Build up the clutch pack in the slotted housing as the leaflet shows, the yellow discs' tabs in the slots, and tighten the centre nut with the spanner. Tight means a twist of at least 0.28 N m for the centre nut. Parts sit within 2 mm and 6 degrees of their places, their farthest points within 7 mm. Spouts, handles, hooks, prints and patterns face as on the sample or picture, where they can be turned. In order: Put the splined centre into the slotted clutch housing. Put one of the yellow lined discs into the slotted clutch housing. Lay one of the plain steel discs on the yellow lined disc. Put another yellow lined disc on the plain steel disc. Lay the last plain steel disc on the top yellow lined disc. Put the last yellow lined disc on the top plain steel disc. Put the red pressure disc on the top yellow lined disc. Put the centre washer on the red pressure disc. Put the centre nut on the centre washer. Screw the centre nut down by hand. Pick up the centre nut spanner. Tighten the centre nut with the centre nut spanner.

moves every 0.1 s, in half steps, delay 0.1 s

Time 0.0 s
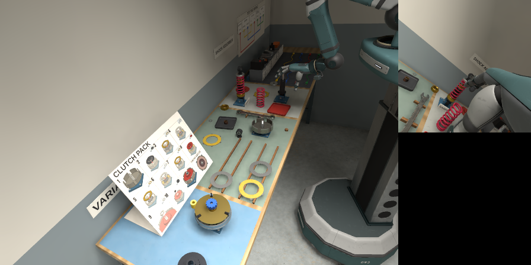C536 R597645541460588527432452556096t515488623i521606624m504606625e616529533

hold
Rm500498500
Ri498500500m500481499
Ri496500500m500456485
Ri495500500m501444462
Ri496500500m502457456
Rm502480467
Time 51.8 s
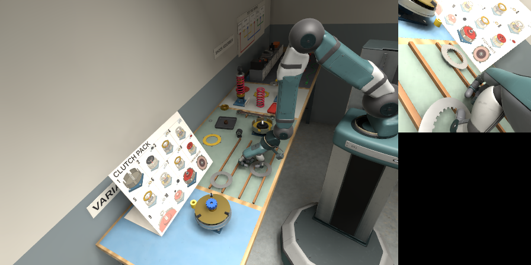C536 R535697446496600502403496522016t517525607i517569608m506543574e576558440

R500512500
R500506500
hold
hold
Rt500505500i500495500
hold
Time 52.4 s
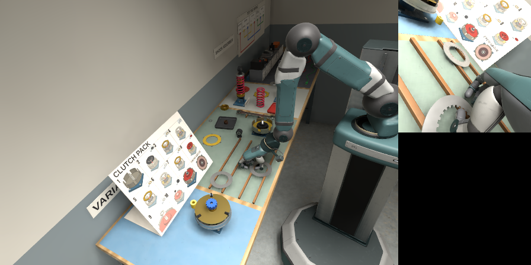C536 R535700446496600502403495522016t517525607i517569608m506543574e574560440

Ri500495500
Rt500498500i501495500
Ri501495500
Ri501495500
Ri500495500
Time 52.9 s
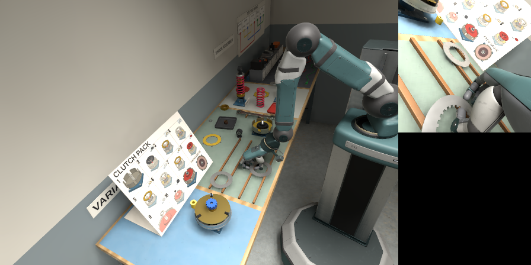C536 R535700446496600502403495522010t517527607i518561608m506543574e574560440

Ri500495500
Ri500495500
Rt501504498i501497498
Rt501507498i501496497m500500498
Rt500505499i500498498m500500497
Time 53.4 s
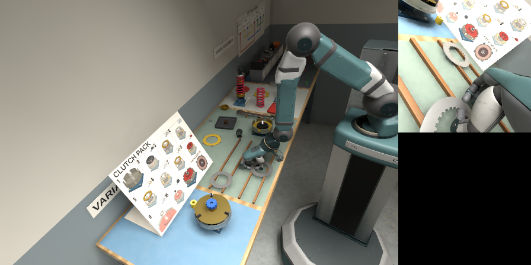C536 R535699446496600502403495522008t517527606i519556608m506543574e574560440

Rt500502499
Ri501495497
hold
hold
R499494501
R499484501i501496498
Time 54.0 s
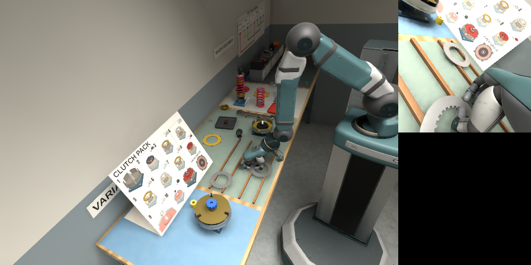C536 R535699446496600501403495522007t518529606i518558608m507543571e574560440

R499468501m500500499
R502458504500502500500
R503450524500508500500
R506450551500514500500
R515456577500520500500
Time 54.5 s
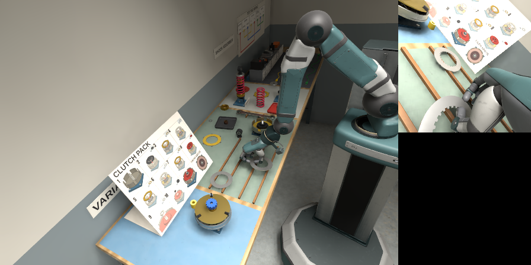C536 R535690449495600501404495526007t518529607i519557608m507544570e581553440

R521462594500526500500
R523466603500528500500
R525468608500528500500
R526470609500528497500
R525472608500526497500
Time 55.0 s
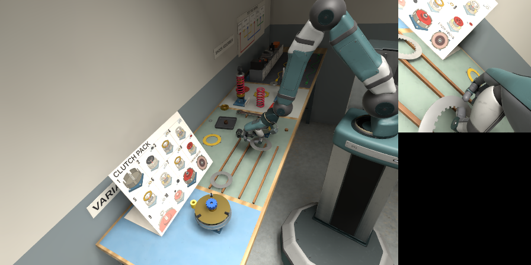C536 R541680473496600502412495548007t518529607i519557608m507543570e593546448

R526472609500526500500
R525474610501526501500
R525478610500524500500
R525482610500524500500
R526494609500522500500
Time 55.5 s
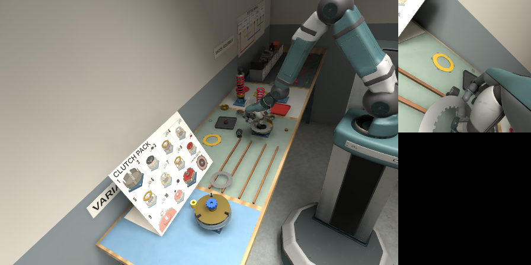C536 R546674501496600502426496567007t518529607i519557608m507543570e601544457

R528506607501520499500
R524518593501518499500
R520526577500514500500
R514530550501508501500
R509530529501504501500
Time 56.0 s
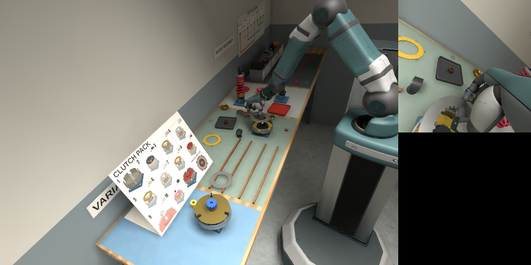C536 R551677524497600502437496578007t518529607i519557608m507543570e603549468

R505518512
R503506503500500500500
hold
hold
R500510503494500495500
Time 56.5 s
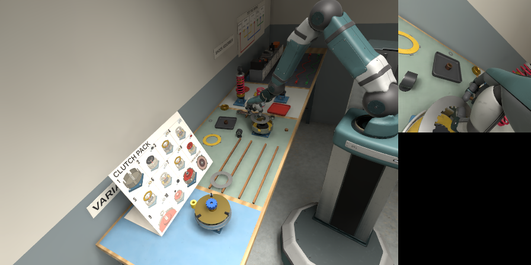C536 R552681526497600503438496578007t518528607i519557608m507543570e602552471

R500520503488500489500
R500526503488500489500m500500499
R500526500
R500522500497500497500
R500514500m500500499
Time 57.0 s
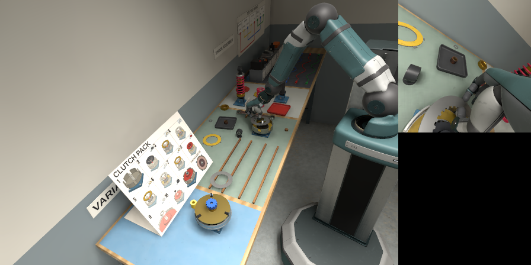C536 R553686527503600496438505578007t518528607i519557608m507544569e600555474

R500506500
Ri500497499
Rt500501500i500499500
Rt500499500i500501500m500500501
Rt500496500i500503500
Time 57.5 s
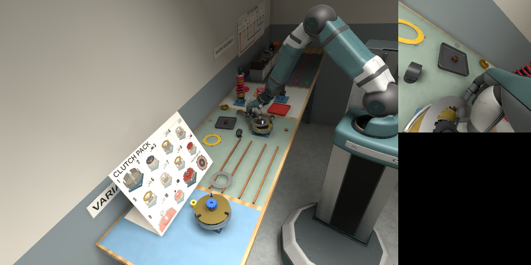C536 R553688527503600495438506578007t518529607i519557608m507544568e599557475

Rt500494501i500505499
hold
Rt499498500i499505500
Rt500503499i499505501m500500502
Rt500504499m500500504
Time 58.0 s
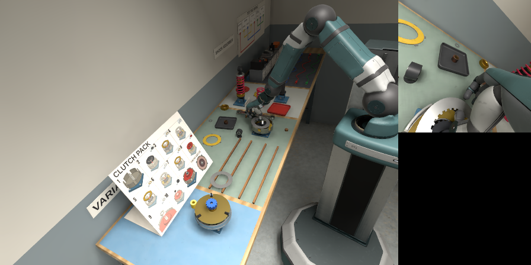C536 R553688526503600495438506578016t517523608i518563607m507544569e599557475

R500498500493500493500i499502500
R499496501484500488500
R497494503478500483500t500502499
R497494503475500480500
R500492503476500482500
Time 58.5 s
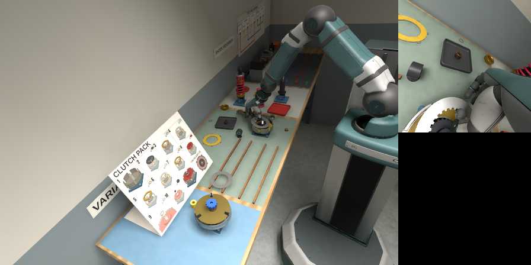C536 R553687526513598484439521577014t517526607i517566608m507543573e599557475

R503494500481498483500
R505496497488498489500t500503498
R507498493
R509498490t500500499m500500501
R511500488t500499501
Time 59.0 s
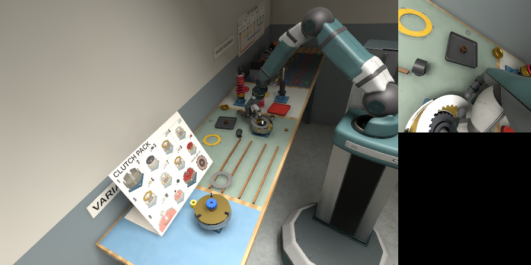C536 R554686525522594473441535573012t517528606i517566608m507543573e598559476

R509500490t500499501
R509500490
R509500490
R508500488
hold
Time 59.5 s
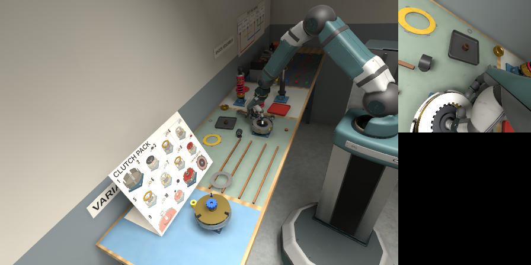C536 R557686522522594473441535573013t517527607i517567608m507543574e599557475

R501500499501500501500
R499494507506500505500
R497488513512502511500i500501500
R499482513521502516500
R505478510525502520500
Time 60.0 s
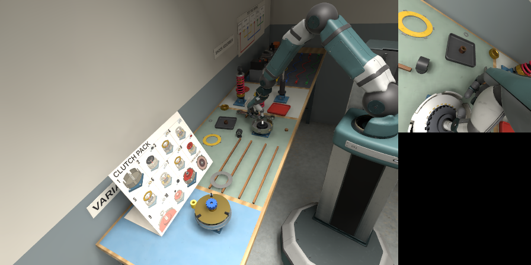C536 R556684523517596479440527576013t517527607i517567608m507543574e600555474

R510480506525502520500
R509484505521502516500
R504490504513502509500
hold
hold
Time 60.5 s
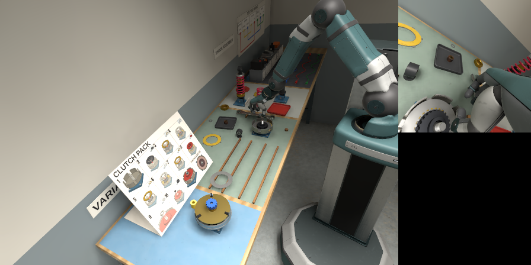C536 R558680525504600496439506579013t517527607i517567608m507543574e604551471

hold
R486498498500498500500t500497500i500502500
R468494493500494500500
R447494490500490500500t500498500
R431498487501486501500
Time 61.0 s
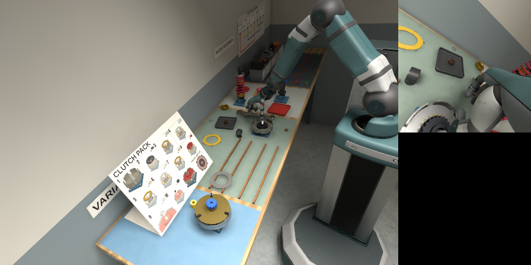C536 R553680525504600496437506578016t517525606i517569608m507543574e603551470

R414504485503484503500
R401510482503484503500
R394514481503484503500
R392512480504484504500
R391512478503484505500
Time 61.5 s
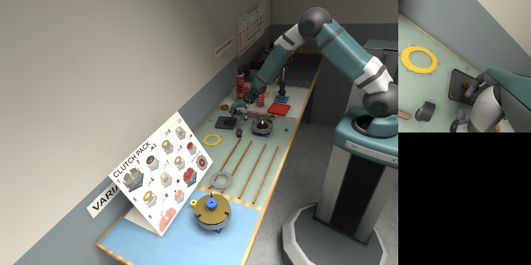C536 R529682521502600498426503568016t517525607i517569608m507543574e593557469

R392514477503484505500
R392514480505486507500
R392514480505486507500
R395514479503486505500
R397514481502488504500
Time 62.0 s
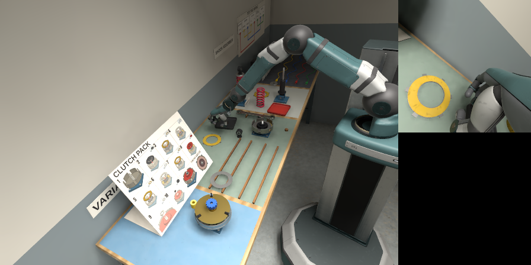C536 R504685517499600501419498558016t517525607i517569608m507543574e580569467

R408512483502490504500
R424514486502492504500
R453522490
R476526494501498501500
R491518498
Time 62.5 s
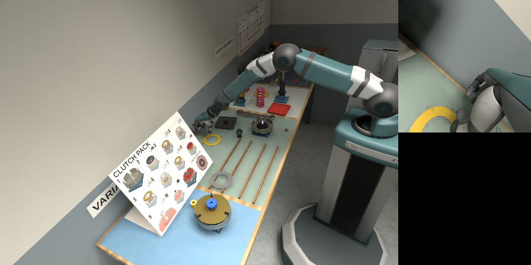C536 R483690513496600502414496551016t517525607i517569608m507543574e571582466

hold
R501500499500500500500
hold
R500502500
R501506499503496500500
R503510497504494498500
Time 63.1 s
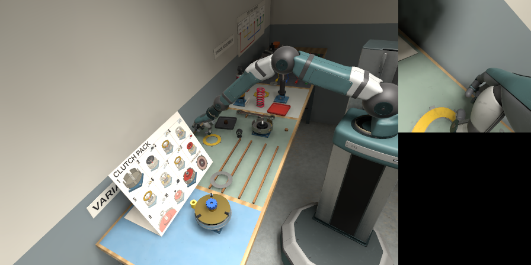C536 R482692513496600502414496551016t517525607i517569608m507543574e570585466

R504514496508490497500
R504518496511486496500
R505524494512484495500
R505530494510486495500
R504530496505492497500
